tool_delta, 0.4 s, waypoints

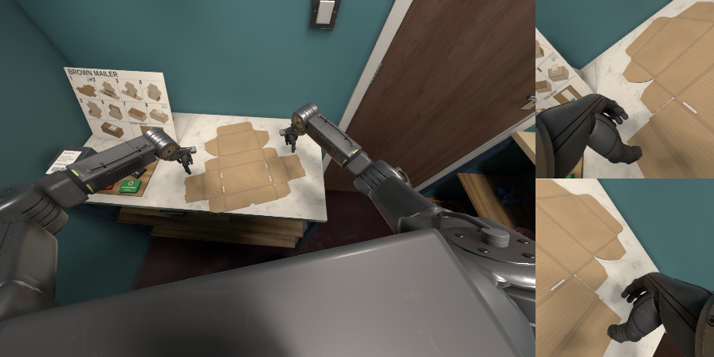R 98 589 500, 6 96 -25, -24 26 93, 47, tips 13 11 104, 18 70 105, 3 70 105, -10 69 102, -23 72 92. L -309 588 394, 6 97 -25, 24 -26 -93, 47, tips 13 -11 105, 18 -70 105, 3 -70 105, -10 -69 102, -23 -72 92. Base. Camera 669, 0 86 50, 100 0 0

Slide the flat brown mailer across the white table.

R500500500500500500491t499501499i500497500m500496500r500499500l500497500 L500499500500500500491t499499500i500503500m500504500r500502500l500503500
